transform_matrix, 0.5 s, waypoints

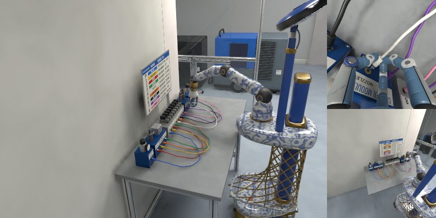R 642 -236 875, 5 1 -100, -19 98 0, 7, tips 0 -15 146, 7 8 144, -4 8 142. Base. Camera 40 1808 1928, 36 -82 -45, -93 -37 -7
matrix: -0.981 -0.188 0.053 0.642 -0.188 0.982 0.006 -0.236 -0.053 -0.004 -0.999 0.875; gripper: 0.007; thumb: 0.000 -0.015 0.146; index: 0.007 0.008 0.144; middle: -0.004 0.008 0.142
base: 0.000 0.000 0.000

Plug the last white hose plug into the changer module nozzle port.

matrix: -0.975 -0.187 0.122 0.653 -0.188 0.982 0.005 -0.235 -0.121 -0.018 -0.992 0.874; gripper: 0.008; thumb: 0.000 0.008 0.133; index: -0.014 -0.008 0.127; middle: 0.011 -0.007 0.128
